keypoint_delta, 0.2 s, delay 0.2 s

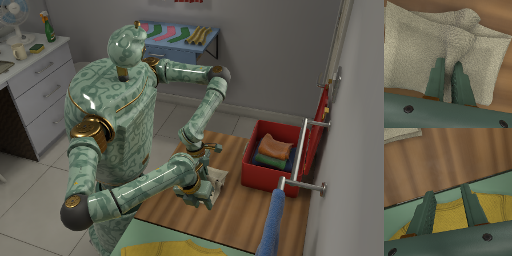R 1 874 724, 28 95 17, 90 -20 -39, 34. L 13 978 946, 23 97 -9, -38 0 -93, 10. Base. Camera 1026, -2 61 79, 100 4 0

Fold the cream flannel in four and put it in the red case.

R500500500 L504443503501500504497500495 B500500500
